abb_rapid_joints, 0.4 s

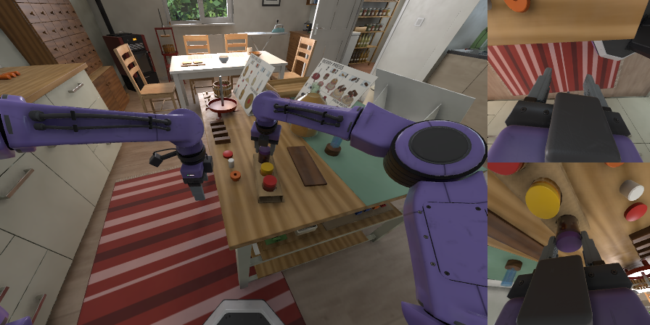R joints 121 13 59 70 -41 -90 -88, 628 -85 877, 25 -8 -97, 30 95 0, 47. L joints 151 25 39 110 -18 -78 -17, 445 129 879, 0 0 -100, -100 -4 0, 64. Torso joints 554. Base. Camera 133 -1 1280, 72 0 -69, 0 -100 0
T_ROB_R: MoveAbsJ [120.8,13.4,59.2,69.7,-41.1,-89.6,-88.2], vmax, fine, tool0;
T_ROB_R: g_MoveTo 46.8;
T_ROB_L: MoveAbsJ [151.3,24.9,39.1,110.0,-17.9,-78.4,-17.1], vmax, fine, tool0;
T_ROB_L: g_MoveTo 63.8;
Set_torso [553.6];
Set_base [0.0,0.0,0.0];

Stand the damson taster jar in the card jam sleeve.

T_ROB_R: MoveAbsJ [120.1,13.5,58.7,70.4,-42.3,-88.2,-88.2], vmax, fine, tool0;
T_ROB_R: g_MoveTo 42.0;
